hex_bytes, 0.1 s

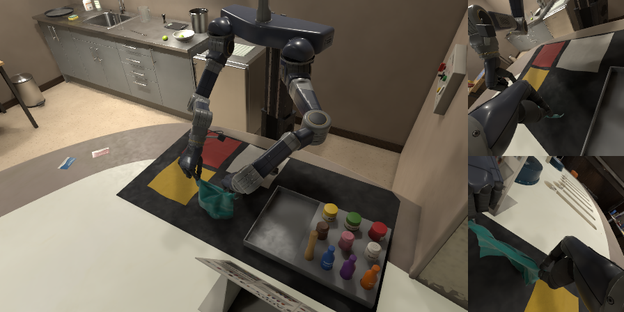R -182 826 789, 4 100 -4, -51 -2 -86, 0, tips 14 31 124, 18 45 124, 6 45 63, -10 43 56, -22 42 51. L -17 822 694, -1 100 2, 41 2 -91, 0, tips 7 -51 122, 19 -36 120, 6 -46 63, -10 -43 56, -22 -42 51. Base. Camera 989, -3 67 74, 100 4 0

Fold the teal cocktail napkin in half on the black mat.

7EF7BF855800800800FFF80080080080080080080080080080080080080080080083C7DC854800800800FFF800800800800800800800800800800800800800800800800800800
